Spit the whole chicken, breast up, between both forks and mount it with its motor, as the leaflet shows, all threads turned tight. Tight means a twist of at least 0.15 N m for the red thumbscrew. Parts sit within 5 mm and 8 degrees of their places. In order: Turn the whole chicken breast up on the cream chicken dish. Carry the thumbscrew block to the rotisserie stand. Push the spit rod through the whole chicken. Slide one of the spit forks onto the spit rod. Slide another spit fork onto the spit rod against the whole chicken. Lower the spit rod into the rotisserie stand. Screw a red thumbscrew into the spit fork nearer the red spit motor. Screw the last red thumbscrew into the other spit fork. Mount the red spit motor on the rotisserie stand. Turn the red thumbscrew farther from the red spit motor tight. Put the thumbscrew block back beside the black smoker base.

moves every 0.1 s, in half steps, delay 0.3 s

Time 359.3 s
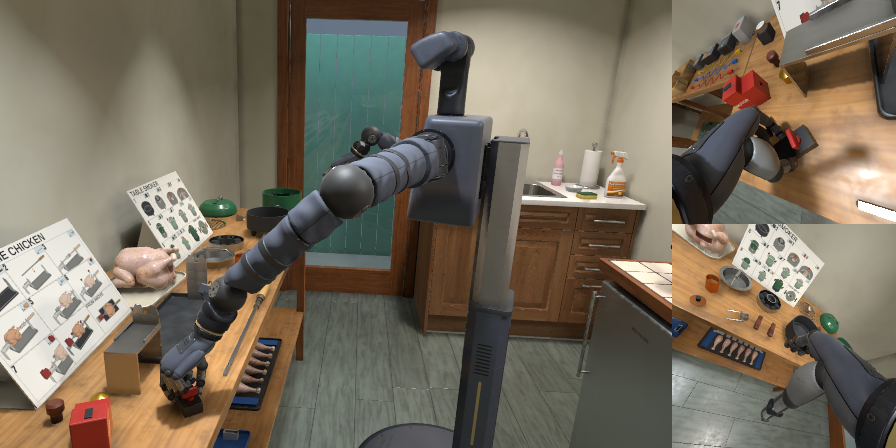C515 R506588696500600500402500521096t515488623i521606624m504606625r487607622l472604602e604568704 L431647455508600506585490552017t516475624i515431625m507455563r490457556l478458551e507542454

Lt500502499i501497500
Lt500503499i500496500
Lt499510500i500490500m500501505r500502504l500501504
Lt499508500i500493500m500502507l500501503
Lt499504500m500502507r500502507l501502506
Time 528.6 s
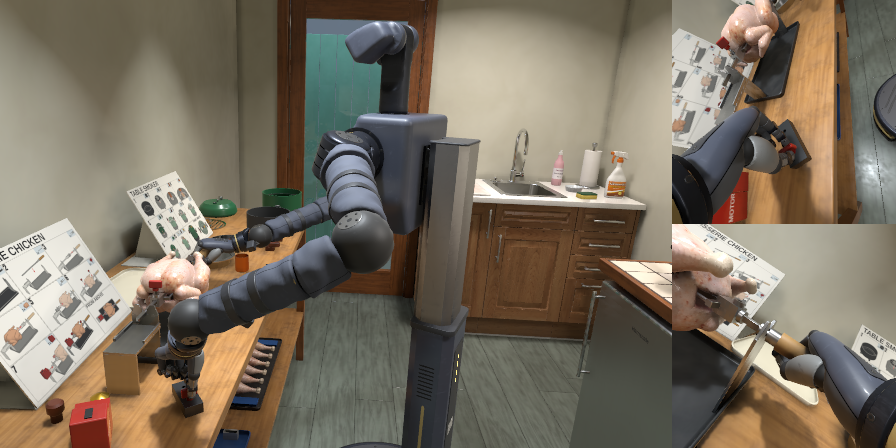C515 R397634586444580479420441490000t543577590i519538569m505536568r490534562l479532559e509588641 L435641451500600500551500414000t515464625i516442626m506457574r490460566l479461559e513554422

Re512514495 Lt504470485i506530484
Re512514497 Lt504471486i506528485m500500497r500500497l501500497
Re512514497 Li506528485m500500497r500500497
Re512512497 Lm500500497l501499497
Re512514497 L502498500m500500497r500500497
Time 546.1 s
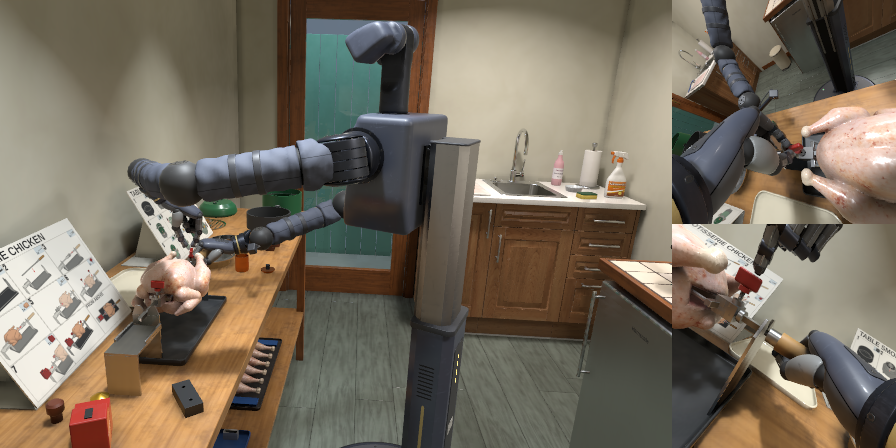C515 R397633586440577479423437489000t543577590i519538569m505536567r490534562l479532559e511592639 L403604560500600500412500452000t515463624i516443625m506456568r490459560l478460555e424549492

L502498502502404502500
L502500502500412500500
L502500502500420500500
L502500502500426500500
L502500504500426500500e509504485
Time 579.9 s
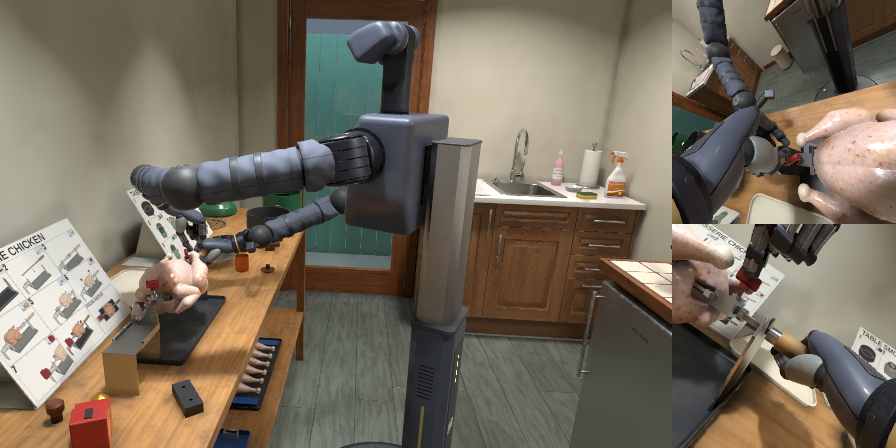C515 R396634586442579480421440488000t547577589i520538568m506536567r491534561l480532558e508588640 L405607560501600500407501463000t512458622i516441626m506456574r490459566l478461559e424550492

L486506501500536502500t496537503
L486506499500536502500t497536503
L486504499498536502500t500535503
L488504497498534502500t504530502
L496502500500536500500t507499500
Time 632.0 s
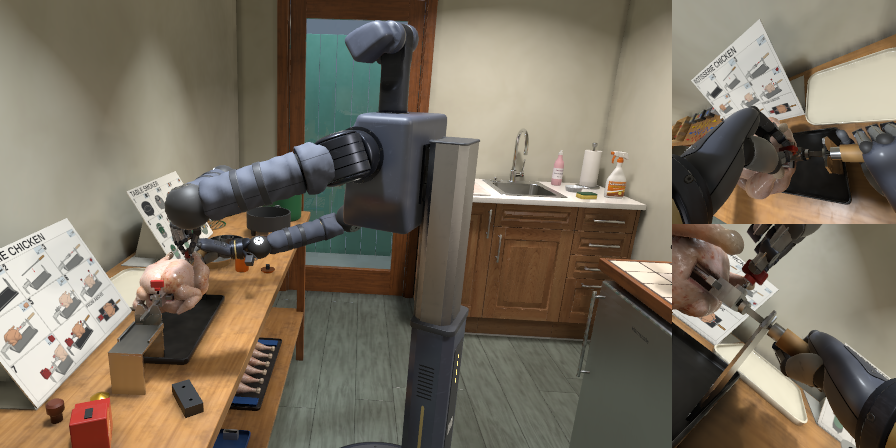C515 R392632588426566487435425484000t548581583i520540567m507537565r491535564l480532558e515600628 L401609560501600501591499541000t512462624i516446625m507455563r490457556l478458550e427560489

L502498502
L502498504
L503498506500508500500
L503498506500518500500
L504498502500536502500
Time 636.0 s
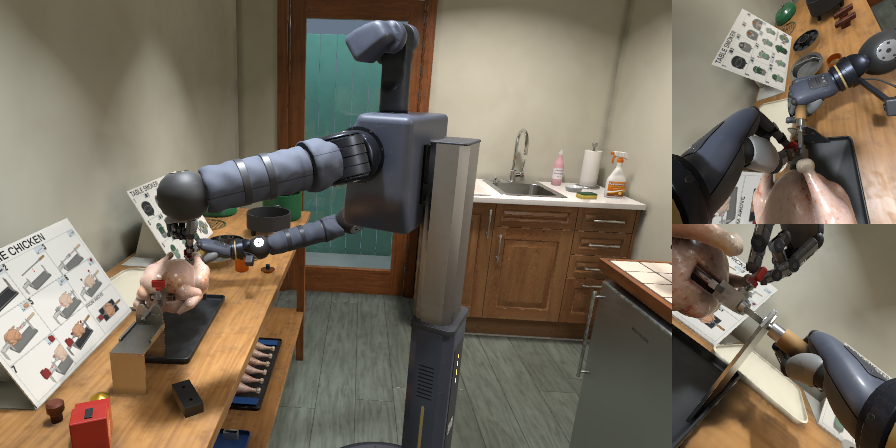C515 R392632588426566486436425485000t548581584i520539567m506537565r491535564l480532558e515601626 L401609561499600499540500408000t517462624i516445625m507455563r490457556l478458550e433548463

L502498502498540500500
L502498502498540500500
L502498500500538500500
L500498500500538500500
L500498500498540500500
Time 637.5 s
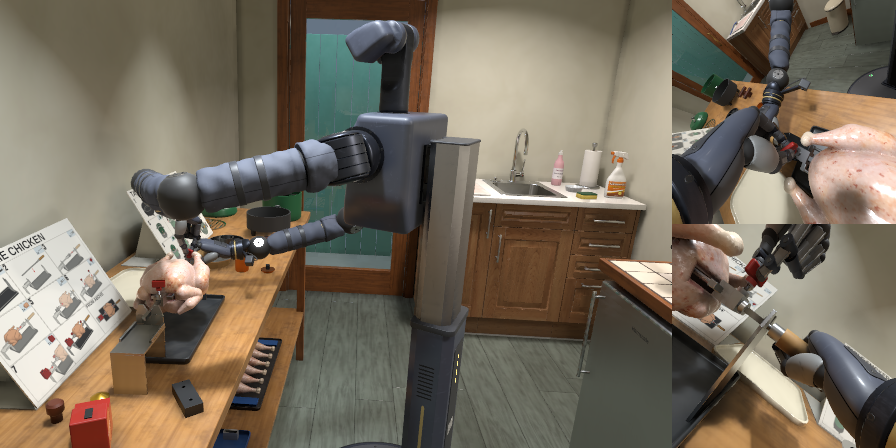C515 R392632588426566486436425484000t548581584i520539567m506537565r491535564l480532558e515601626 L402609561498600501435499424000t516462624i516445625m507455563r490457556l478458550e427552480

L500498500498538500500
L500498500498540500500
L500498500500540500500
L500498500500538500500
L500498500498538502500
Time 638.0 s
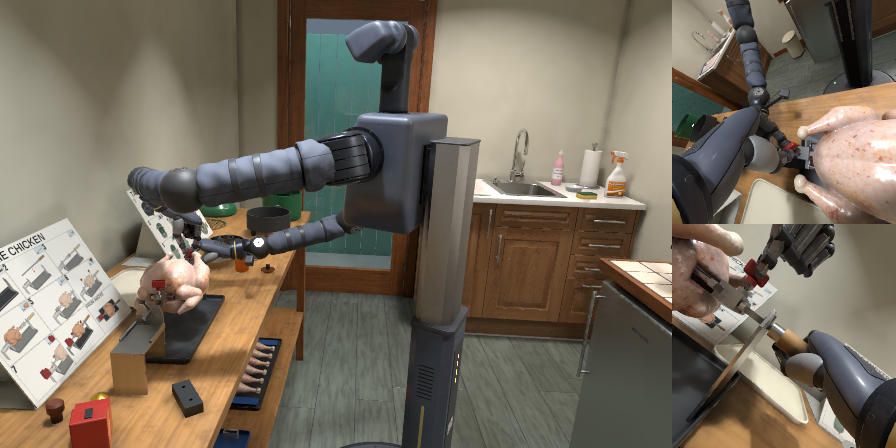C515 R392632588426566486436425484000t548581584i520539567m506537565r491535564l480532558e515601626 L402609561499600501412499452000t515462624i516445625m507455563r490457556l478458550e424551490

L500498500498538502500
L502498500500538500500
R506496501494498501500 L500498498500538500500t498473487i506529485
L500498498498528500500
hold
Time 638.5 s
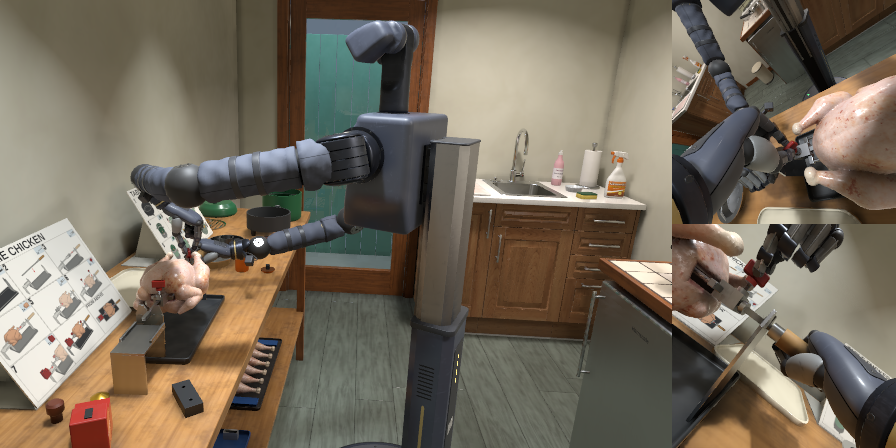C515 R392632588426566486436425484000t548581584i520539567m506537565r491535564l480532558e515601626 L402609561499600501401499487000t517462624i516445625m507455563r490457556l478458550e424551500

hold
L500498496498486500500t497476489i505527486
L500496496498470500500t497489496i502513495
L500496496498462498500t500501500i500499500
L502496496498462498500t501502500i500498500
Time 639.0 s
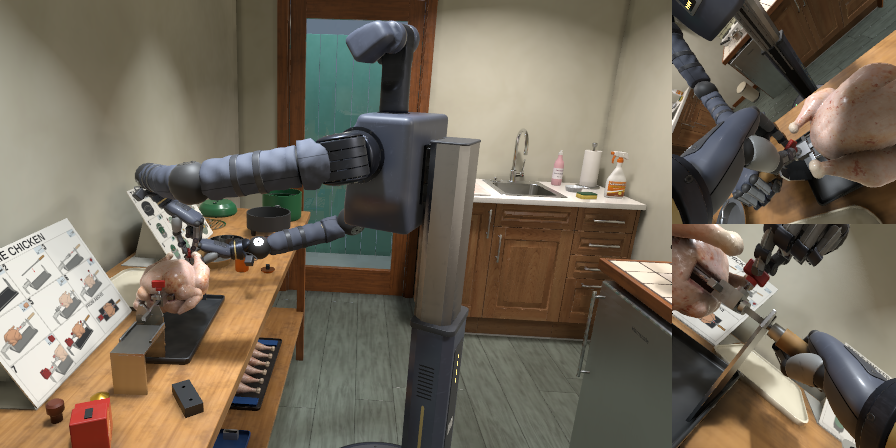C515 R392633588426566486436425485000t548581583i520539567m506537565r491535564l480532558e516602625 L402609561499600502400499506000t519462624i516445626m507455563r490457556l478458550e423551505

L502496496498462500500t501503500i500497500
L500496500500462500500t501504500i500497500
L500492502500466500500t499504500i499496499m500500502r500501502l500501501
L500486502500466500500t497503500m500501506r500500504l501502505e502494466
L500482502500442500500m500501504r500501504l500501504e508490441
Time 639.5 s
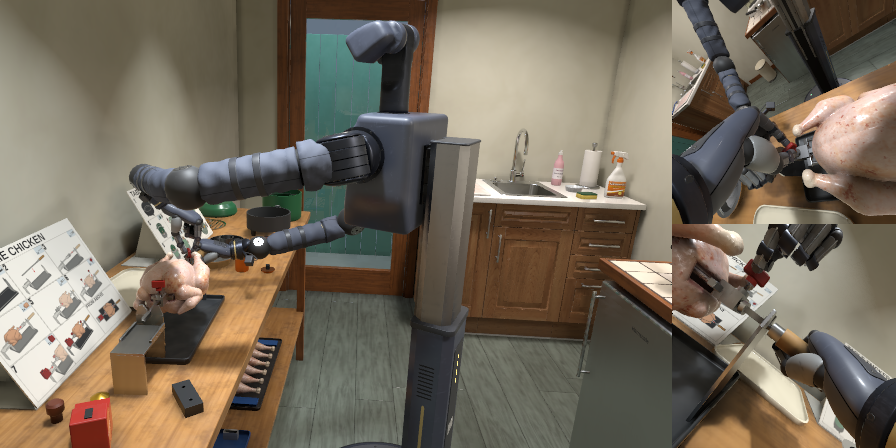C515 R392633588426566486435425485000t548581583i520539567m506537565r491535564l480532558e516602625 L402608560500600500403499475001t519464624i516442626m507455563r490457556l478458550e424552497

L500482502500414500500i500499500m500501507r500502506l501501506e517494416
L500488500502400500500t499500500e526492403
L500494500502398500500t499500500m499500505r500501504l501501504
L500498502502404500500
L500500504500410500500m500500502r500500502
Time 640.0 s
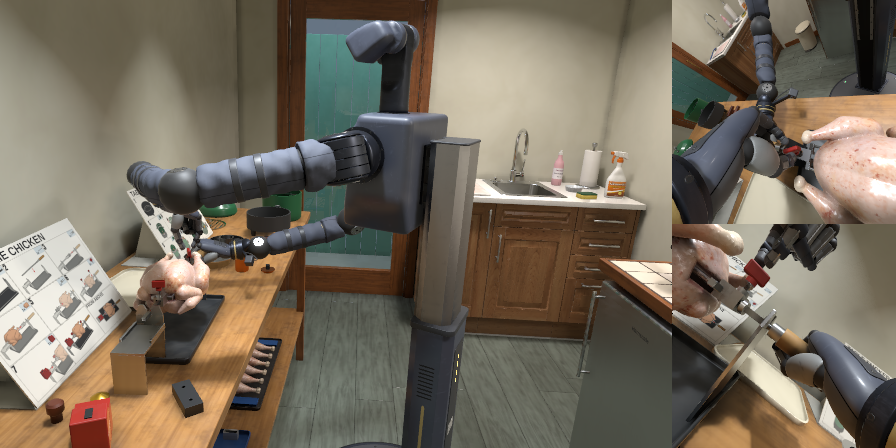C515 R392633588426566486436425485000t548581583i520539567m506537565r491535564l480532558e516602625 L402604560500600499428499431006t516468624i515438625m507456569r490459561l478460555e426551482

L500502504500416500500m500500501
L500500504502422502500
L500500502502424500500
L500500502500424500500
L498500502500422500500
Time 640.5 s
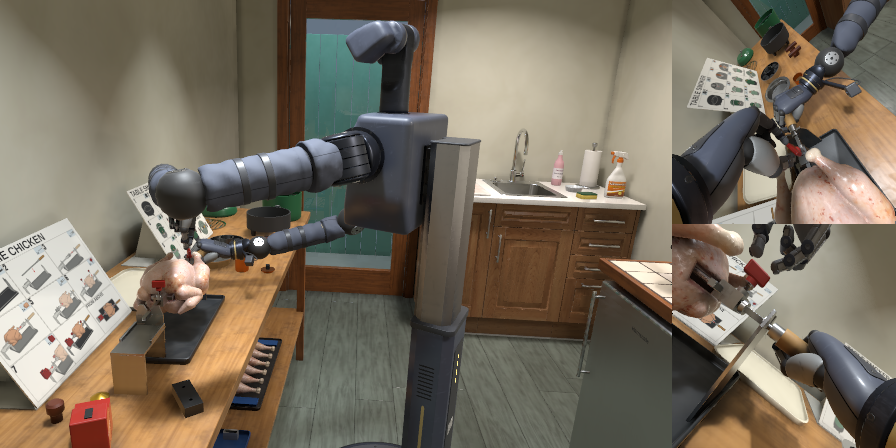C515 R392633588426566486436425485000t548581583i520539567m506537565r491535564l480532558e516602625 L402604560500600499508499400006t515468624i516438625m506456574r490460566l479461559e432548464

L498500502500416500500
L498500502500408500500
L498500502500400500500
L498500502500398500500
L498500502498398500500e473524589
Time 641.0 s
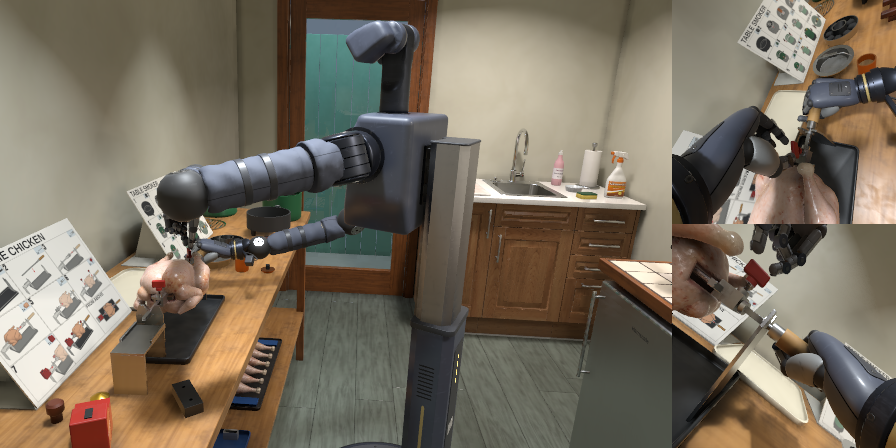C515 R392633588426566486436425485000t548581583i520539567m506537565r491535564l480532558e516602625 L402604560500600500573500432006t515469624i516438625m506456574r490460566l479461559e432549464

L498500502498398500500
L500502502498416500500
R504494502 L502508502496452498500
L502514500498482498500
L500520500498500500500
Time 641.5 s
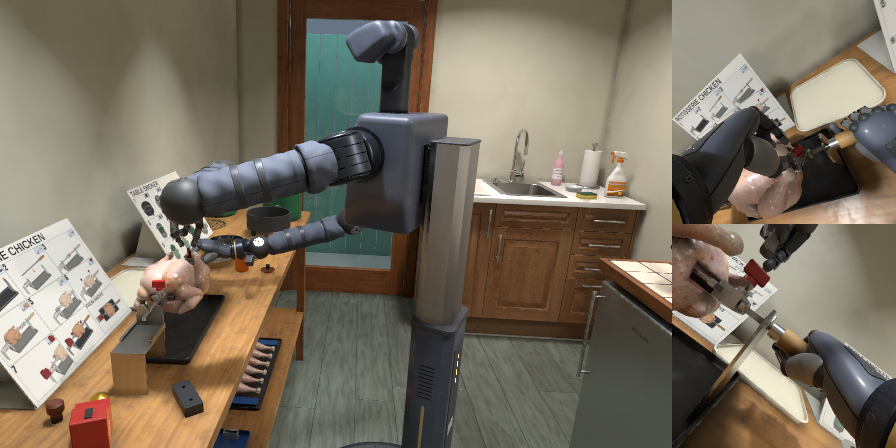C515 R392633588426566486436425485000t548581583i520539567m506537565r491535564l480532558e516601625 L401603560499600501598500519006t515469624i516438625m506456574r490460566l479461559e427556483

L500520500498510500500
L500514502500518498500
L500506502500518500500e500490484
hold
hold
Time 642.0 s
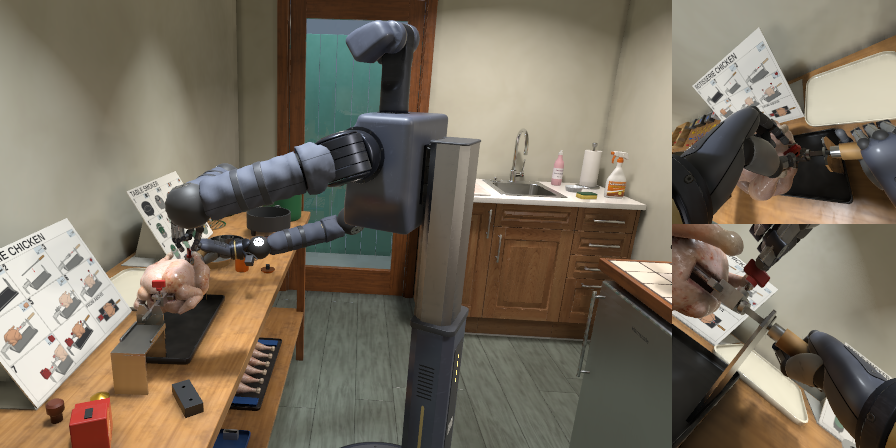C515 R392633588426566486436425485000t548581583i520539567m506537565r491535564l480532558e516601625 L402607560499600500593501537006t515469624i516438625m506456574r490460566l479461559e427560489

L500500502
hold
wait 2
L498502502
hold
hold
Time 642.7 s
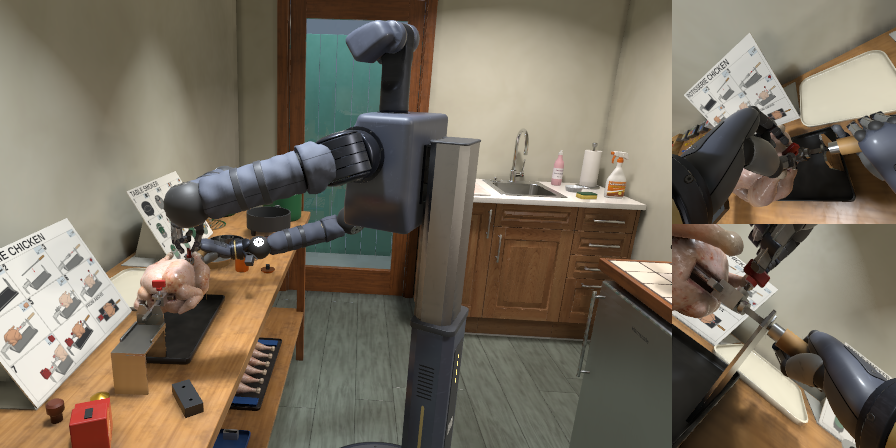C515 R392633588426566486436425485000t548581583i520539567m506537565r491535564l480532558e516601626 L402608560499600500596501529006t515469624i516438625m506456574r490460566l479461559e427558487

hold
L501500506500500498500i500499500
L503502508t500490498i501508498m500500499r500500499l500500499
L501500506500506500500t500497500i500502500m500500501r501500500l500500501
L500500504500512500500t501492498i501507498m500500499l501500500
L500500500500522500500t502480492i503517493m500500497r500500498l501499498
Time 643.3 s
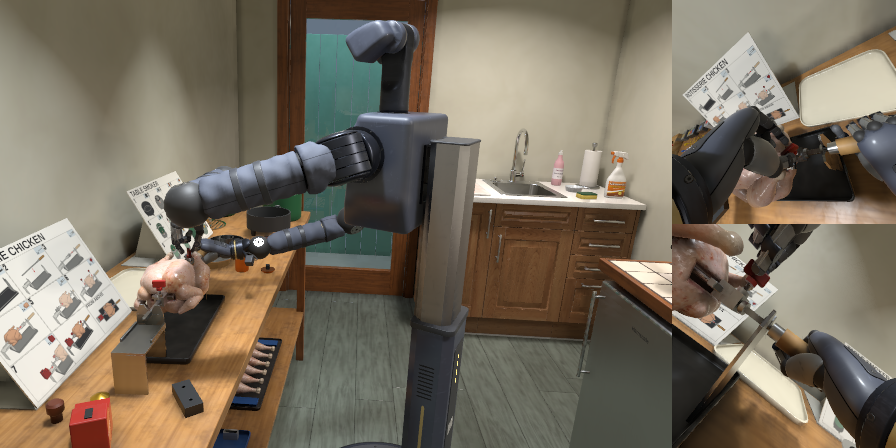C515 R392633588426566486436425485000t548581583i520539567m506537565r491535564l480532558e516601626 L401609561500600500596500529006t515468624i516438625m506456574r490460566l479461559e427559487

L500500500500534500500t504471486i505526487r500500497l501500497
L500498500500540500500t502480491i503517492m500500497l501500497
L500498502500544500500t500483494i502515494m500500497r500500497l500500497
L500498502502546500500i503515494m500500497
L500498502502546500500t498485494i503514495m500500497r499500497l500500498e510482459
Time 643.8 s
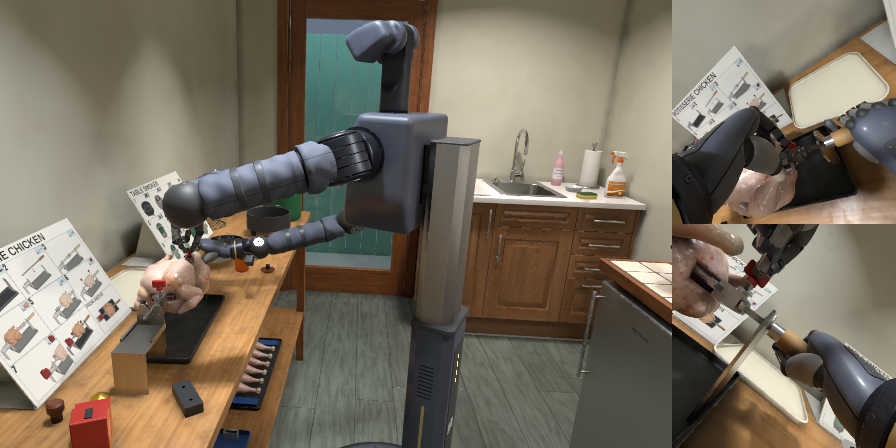C515 R392633588426566486436425484000t548581583i520539567m506537565r491535564l480532558e515601626 L402609561500600500600500509000t517462623i516444623m506456571r490460563l479461557e427558484

L500500502500544500500t496488495i502512495m500500497r500500497l500499498
L500500504500542500500t494491497i501509497m500500497l500499498
L500500504502542500500t493493497i501507497m500500497r500499497l500499498
L500500504502540500500t492493498m500500497l500499498
L500500504500524500500t490493498i501507498m500499498
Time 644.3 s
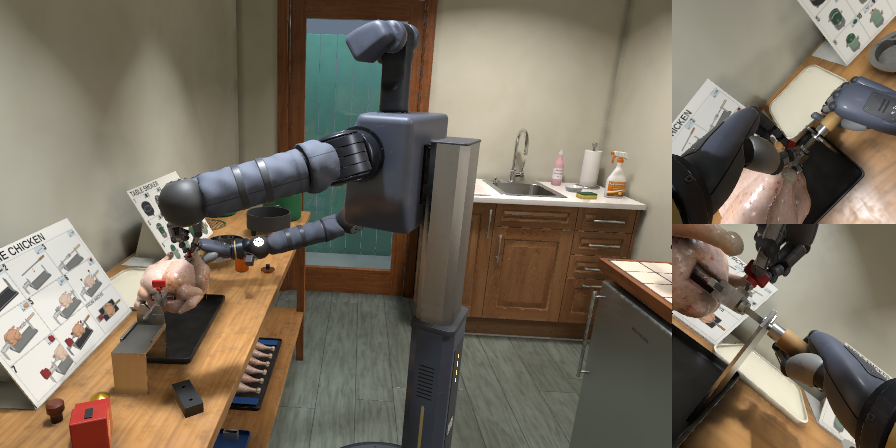C515 R392633588426566486436425484000t548581583i520539567m506537565r491535564l480532558e515601626 L402609561500600499595500468000t520463623i516443624m506456567r490460559l479460554e430554473

L500500504500508500500t489491497i502510497r499499499l500499499
Lt488489496i502512496m500499499
Lt488491496i502510496r500498499
L500500504500502500500t489494498i501507498
L500500504500510500500t489496498i501505498
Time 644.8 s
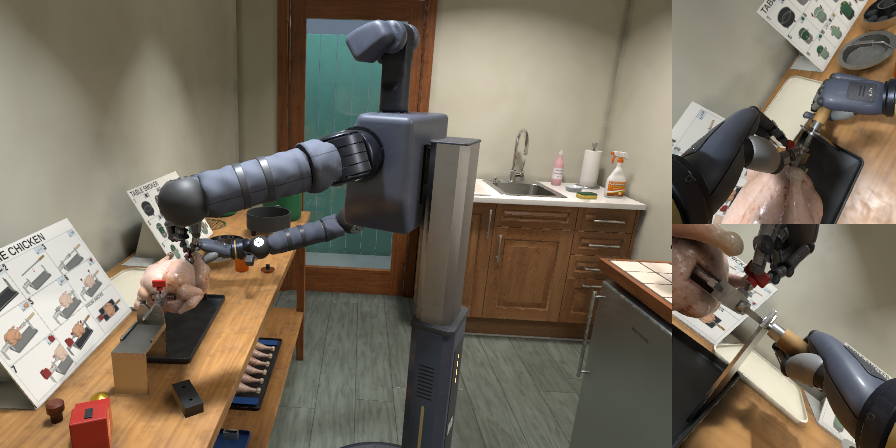C515 R392633588426566486436425485000t548581583i520539567m506537565r491535564l480532558e515601626 L401608561500600500585500447000t522463624i516442625m506455563r490459557l478458551e431552468

L500500504500518500500t490496498
L502502504500520500500i501505498
L502500504500520498500t493493498i501506498m500500501r500500501
L502500504500514498500t493489497i502511497
Lt493485495i503515495
Lt492486495i503514495r499500499
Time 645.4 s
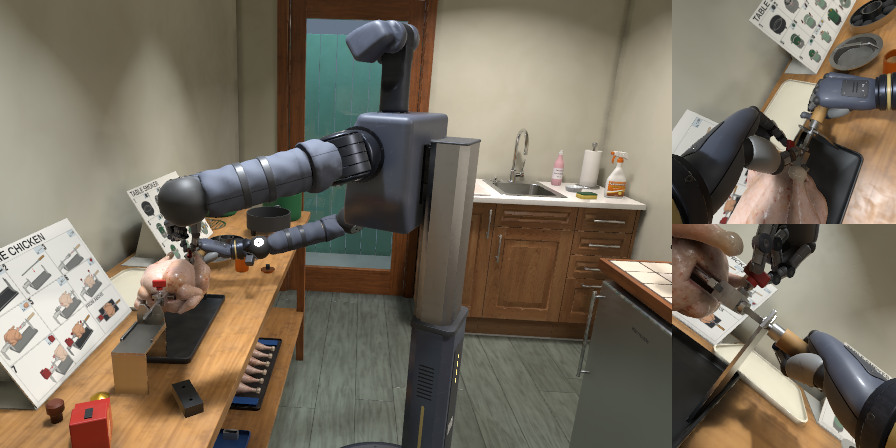C515 R392632588426566486436425485000t548581583i520539567m506537565r491535564l480532558e515601626 L401609561500600500579500439000t524463624i516442624m506455563r490457556l478458551e432552466

Lt491490496i502511496m500500499
L503500506502494500500t494493497i502508497
L505502506502456500500t493499499i501502499m500500502r500501502l500501501
L505502508500418498500t491510501i499491501m500501504r500501504l501501503
L505492508500402498500t490517501i499483501m500501509r501503507l501503506
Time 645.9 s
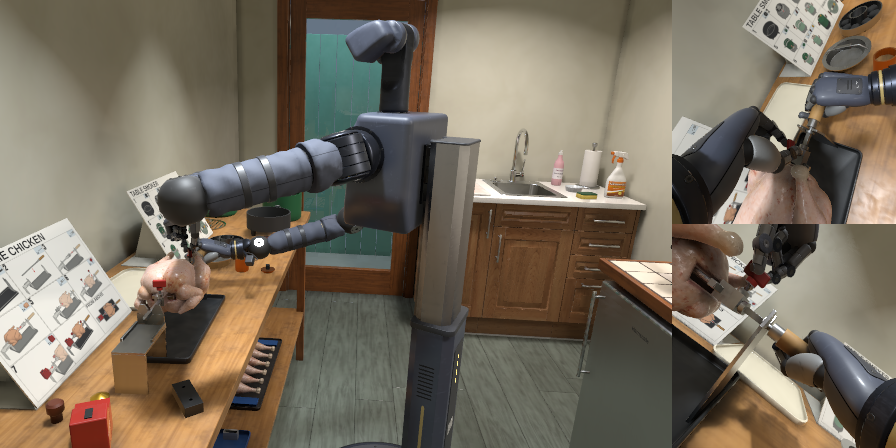C515 R392632588426566486436425485000t548581583i520539567m506537565r491535564l480532558e516601626 L401608561500600500576500435000t526462623i516443625m507455563r490457556l478458551e432551466

L502478504500404500500t493518501i499483501m500501505r500502507l501502507e476518579
L500464500498422500500t497511500r500501505e479502569
L500452496498444500500i500497500m500500504r500499503e483492554
L501442486498466500500r500500502e490484519
R504494498494496503500 L501440470r500500501l500500501e497476488
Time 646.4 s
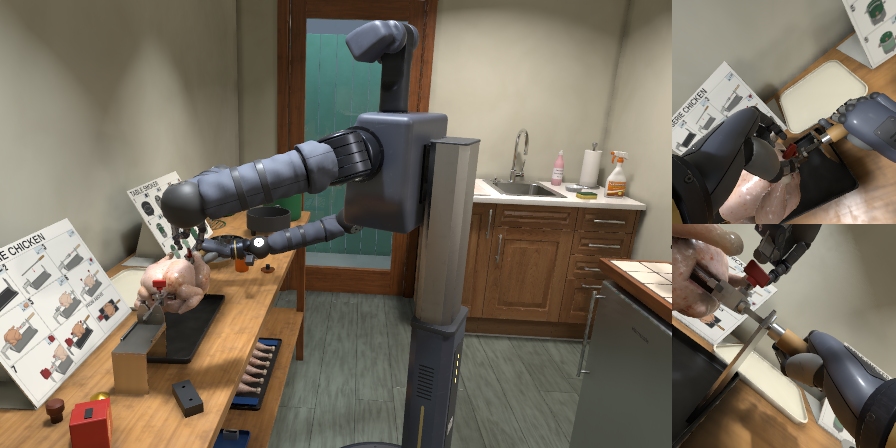C515 R392632588426566486436425485000t548581583i520539567m506537565r491535564l480532558e515601626 L402605562501600501600499502023t515480624i515426626m507456570r490460564l479461558e428557479

R504494498494498505500 L502456438498496500500e509474447
R504494498495498507500 L503480407500496500500
R504494496 L501494393500496500500
R504494496494496505500 L503502391500496500500
L503506393
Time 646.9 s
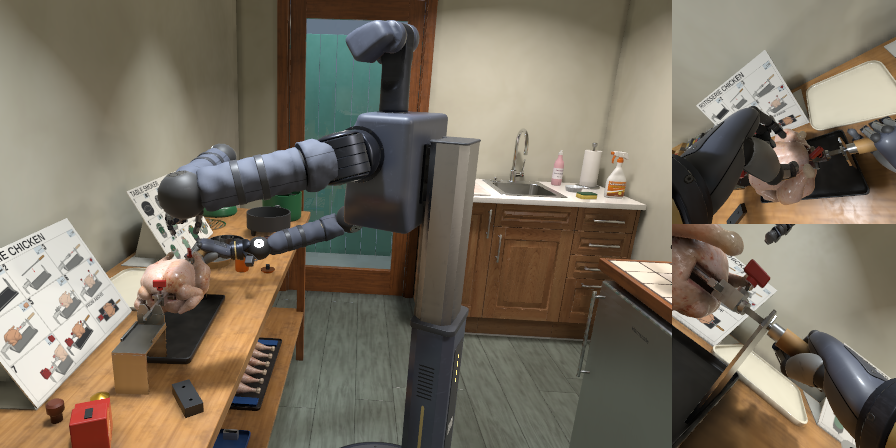C515 R391632588425565486437424485000t548581583i520539567m506537565r491535564l480532558e515600627 L402592552500600500597500524026t515482624i515425626m507456574r490460566l479461560e427552479

L503506393500496500500
L503506393
L503506393498496500500
L501504393498496500500
L501504393500496500500
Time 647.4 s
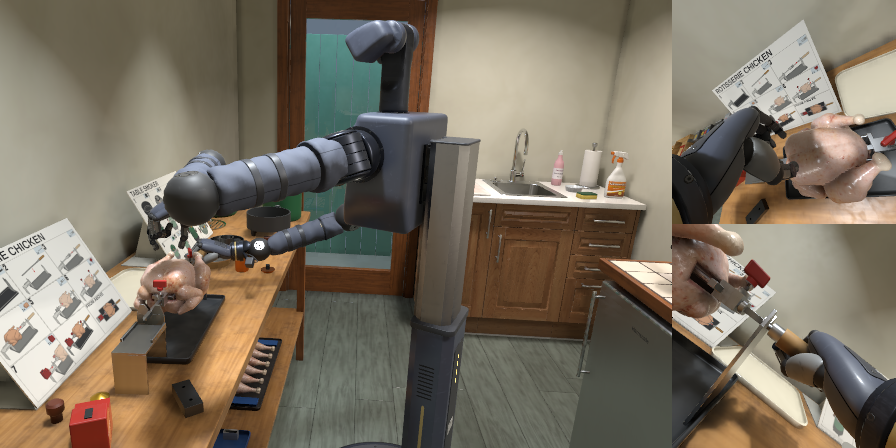C515 R391632588424563486439423484000t548581583i520539567m506537565r491535564l480532558e514599628 L401594522500600501596500527026t515482624i515425626m507456574r490460566l479461560e440547451

L503506393
L503506393500496500500
L503504391e584454461
L503504393500496500500
L501506393500496500500
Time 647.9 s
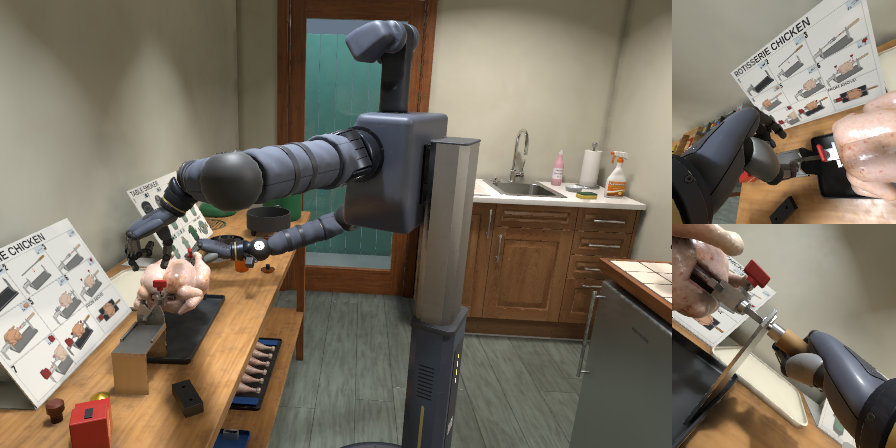C515 R391632588424563486439423484000t548581583i520539567m506537565r491535564l480532558e514599628 L401595492500600501595500530026t515482624i515425626m507456574r490460566l479461560e462535431

L503506393500496500500
L503504393500496500500
L503506393498496500500e552476493
L501506393498496500500e542482496
L501504393500496500500e534482499
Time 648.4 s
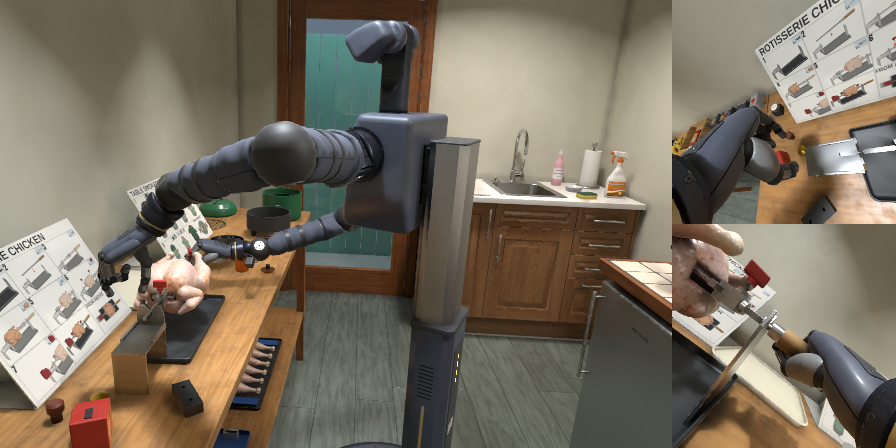C515 R391632588424563486439423484000t548581583i520539567m506537565r491535564l480532558e514599628 L401597462500600501594500534026t515482624i515425626m507456574r490460566l479461560e483523423

L502504401500496500500e526484499
L503504411e518488500
L503502427500498500500
L501502448
L501500472498498500500
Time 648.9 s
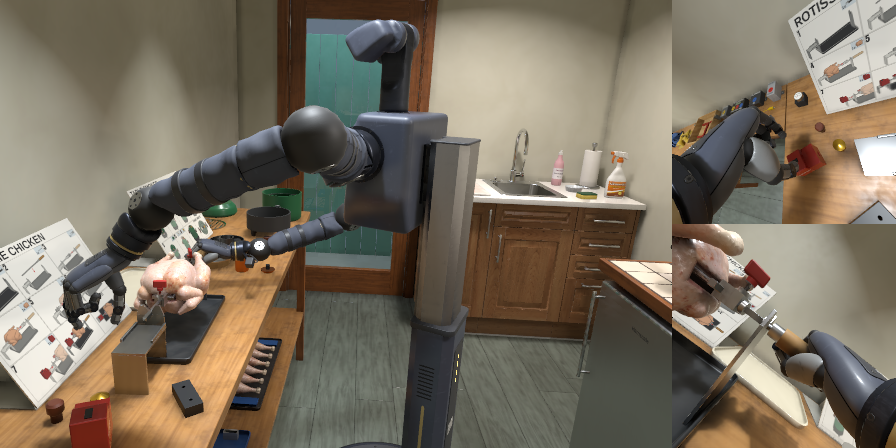C515 R391632588424563486439423484000t548581583i520539567m506537565r491535564l480532558e514599628 L401598434500600501593499537026t515482624i515425626m507456574r490460566l479461560e494517422

L501500490
hold
hold
hold
hold
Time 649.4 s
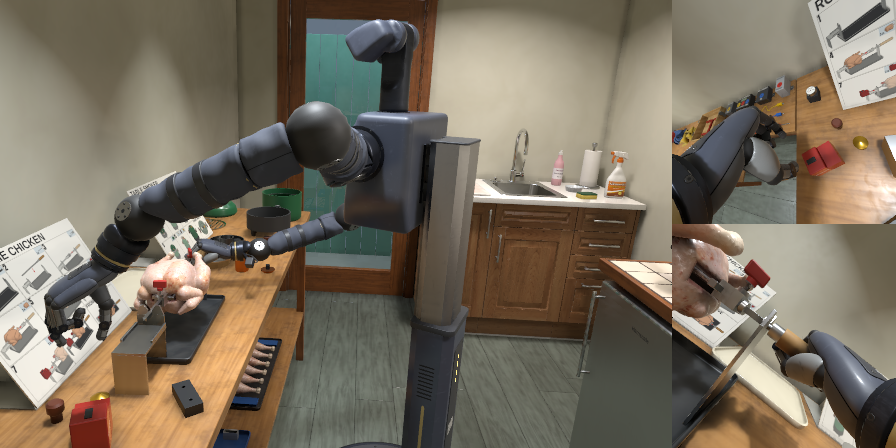C515 R391632588424563486439423484000t548581583i520539567m506537565r491535564l480532558e514599628 L401599424501600500593499538026t515482624i515425626m507456574r490460566l479461560e495515422

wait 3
Li500499500
Lt500506501i501492501m499500510r500500503
L502498502t500516501i503482501m498489532r500501521l502504510
Lt500525500i505474499m497459547r498478548l499493535
L500498502t500524498m498446538r497447551l495462547
L500498502i503488497m500454517r497435531l489436531
Lm500473502r500460508l493446508
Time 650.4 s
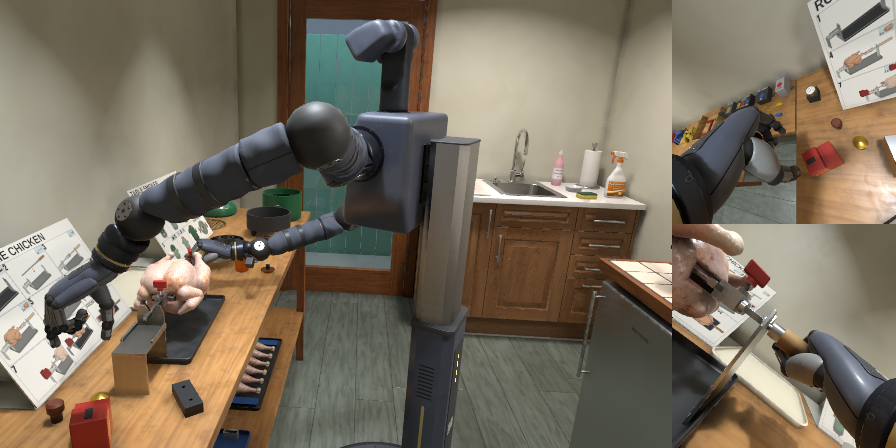C515 R391632588424563486439423484000t548581583i520539567m506537565r491535564l480532558e514599628 L401599424501600500593499538046t515492625i517411627m505452597r490462580l480464566e495515422

Li501497499m500488499r500482498l498470493
Lm500494500r500492498l501489495
L502510500t500493501i500510501m500506500r500502499l501501500
L502536500t500490501m500506500r500504500
L502562500t500492501m500505500l500501500
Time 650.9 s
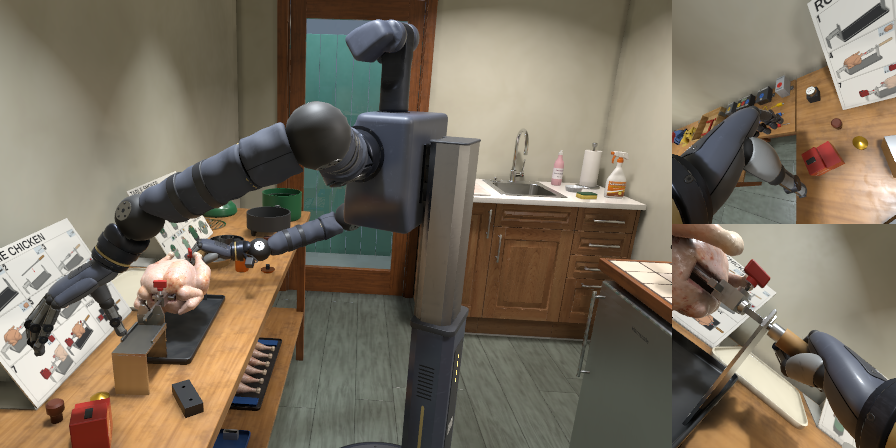C515 R391632588424563486439423484000t548581583i520539567m506537565r491535564l480532558e514599628 L401599424501600500593499538096t515512623i521394624m504395625r487398622l471401605e495515422

L500584500500500502500i500502501r500504500l500500501
L500588500m500504500l501503502
L500578502l501503502
L502554502l500501501
L502526502i500499499
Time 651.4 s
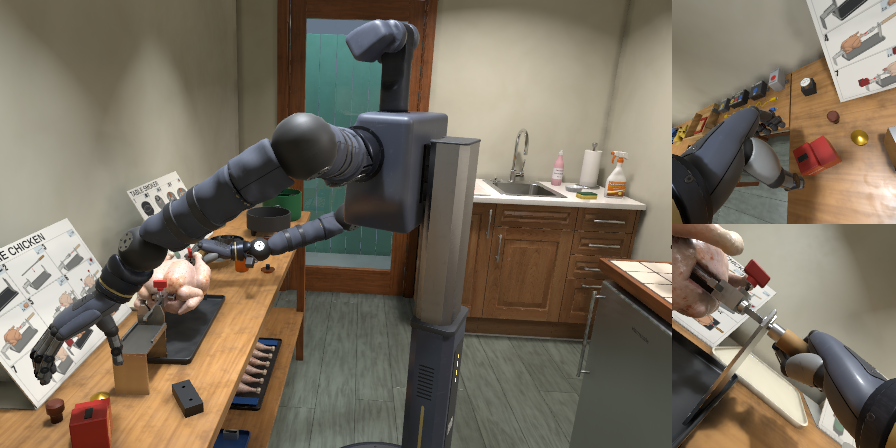C515 R391632588424563486439423484000t548581583i520539567m506537565r491535564l480532558e514599628 L401614424500600500593500538085t515503624i521404625m504401625r487402622l472401605e490519422

hold
Li500499500
hold
hold
hold
hold
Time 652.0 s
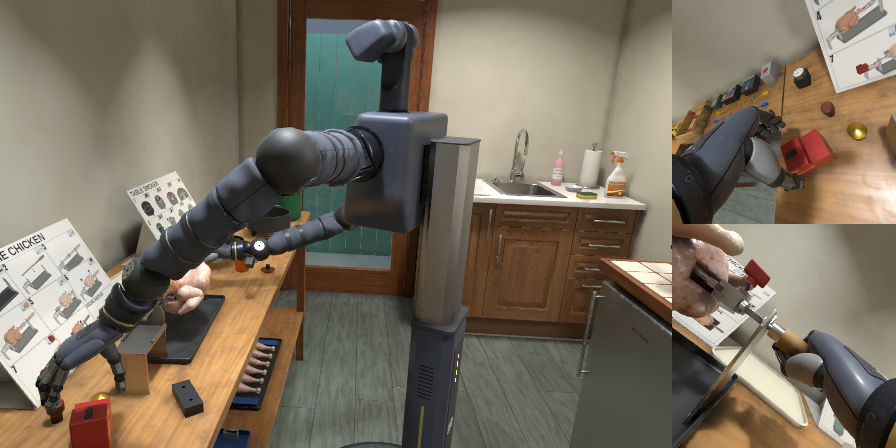C515 R391632588424563486439423484000t548581583i520539567m506537565r491535564l480532558e514599628 L401624424500600500593500538084t515503624i521403625m504404625r487403622l472404607e485525422

hold
hold
L502498500
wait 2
L500522500
L500546500500498500500
L498556500
L500554498
L500546500
L500536502
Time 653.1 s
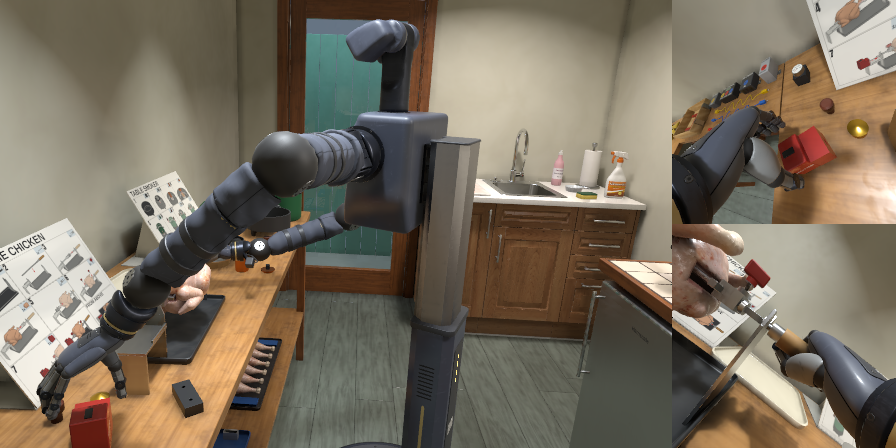C515 R391632588424563486439423484000t548581583i520539567m506537565r491535564l480532558e514599628 L401629423500600500592500538084t515503624i521404626m504404625r487403622l472404607e482527422

L500520502
L500506500
L502500500
hold
hold
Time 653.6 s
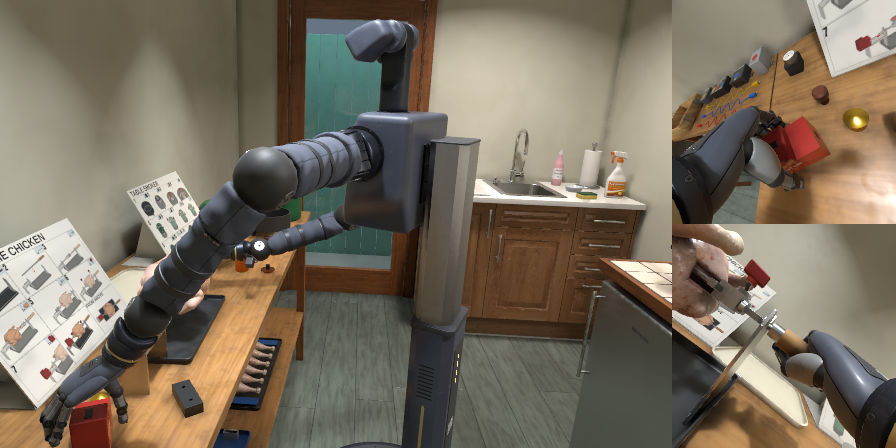C515 R391632588424563486439423484000t548581583i520539567m506537565r491535564l480532558e514599628 L401641423500600500592500539084t515503624i521404626m504404625r487403622l472404607e476532424

hold
Lt500495500i500504500m500506500r500505500l500505502
hold
Lt500495500r500505500l500505502
Lt500496500i500503500m500505501r500505500l500505501
Lt500496500i500504500m500505501r500505500l500504500
Lt500496500m500505500r500505500l500504500
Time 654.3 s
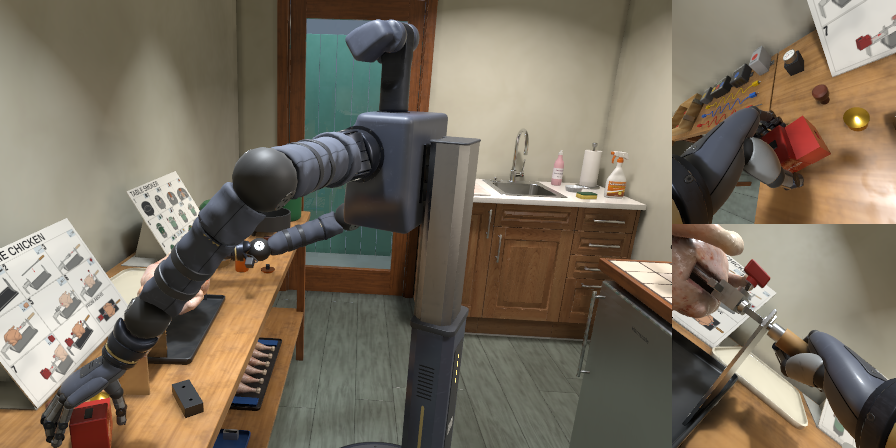C515 R391632588424563486439422484000t548581583i520539567m506537565r491535564l480532558e514599628 L401641423500600500592500539076t515499625i521407626m504408625r487407622l472409608e476532424

Lt500496500i500504500m500505500r500505500l500504500
Lt500496500i500504500m500505500r500505500l500505500
Lt500496500i500504500m500505500r500505500
Lt500496500i500504500m500505500r500505500l500504500
Lt500496500i500504500m500501500r500505500l500504500
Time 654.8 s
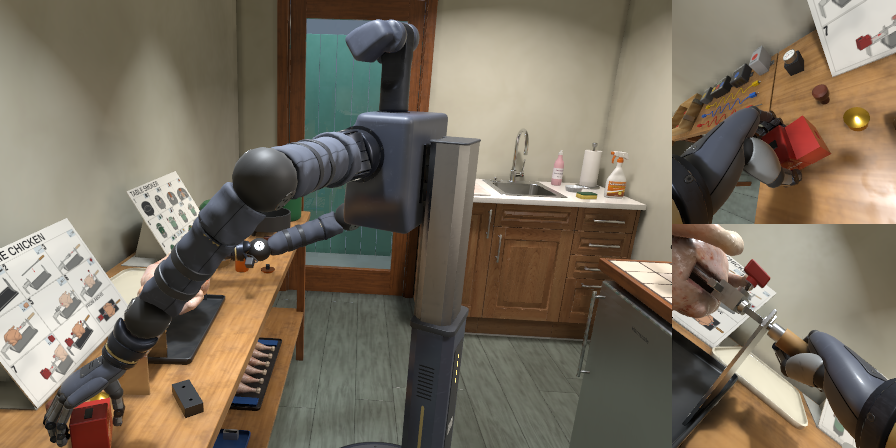C515 R391632588424563486439422484000t548581583i520539567m506537565r491535564l480532558e514599628 L401641423500600500592500539064t515493624i521412626m504416625r488414622l472416609e476532424

Lt500496500i500504500r500505500l500504500
Lt500501500i500504500r500501500l500504500
Lt500501500i500505500l500504500
Li500505500l500505500
Lt500491499i500503499m500503499r500501500l500498500
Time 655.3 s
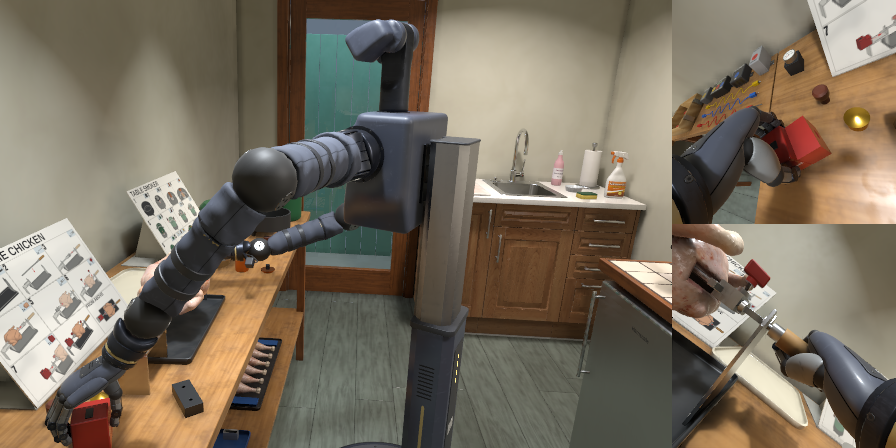C515 R391632588424563486439422484000t548581583i520539567m506537565r491535564l480532558e514599628 L401641423500600500592500539055t515489625i521418626m504419626r487421622l472423609e476532424

Lt501475496i500511498m500507498r500503499
Lt503461490i500518496m500511497r500505499
Lt503459488i500521495m500511497r500506499
Lt503458487i499524495m500513497l500501500
Lm501514497l500502500
Lr501506499
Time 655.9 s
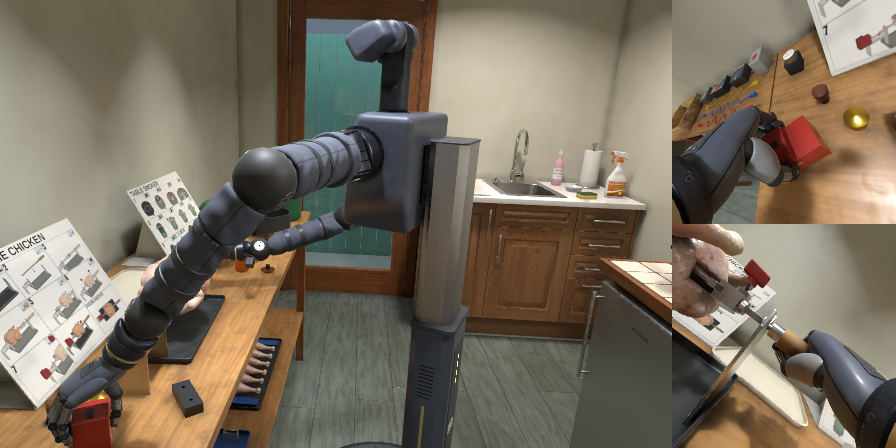C515 R391632588424563486439422484000t548581583i520539566m506537565r491535564l480532558e514599628 L401641423500600500592500539050t515487624i521421625m504421625r487421621l472424609e476532424

hold
L500480502
L500450502
L502420502
L502398502
